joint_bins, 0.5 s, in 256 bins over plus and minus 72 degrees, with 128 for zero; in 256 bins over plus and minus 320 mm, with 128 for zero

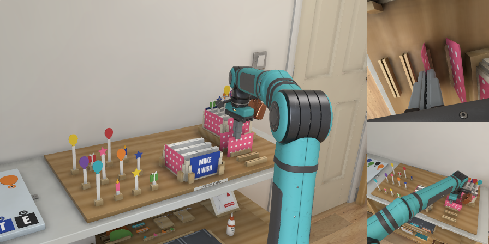R joints 51 1 99 0 80 62, 443 -472 99, 0 0 -100, 92 -40 0, 1. Base. Camera -136 785 654, 51 -78 -35, -83 -56 4

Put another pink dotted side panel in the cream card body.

128 128 124 128 133 127 0 128 128 128
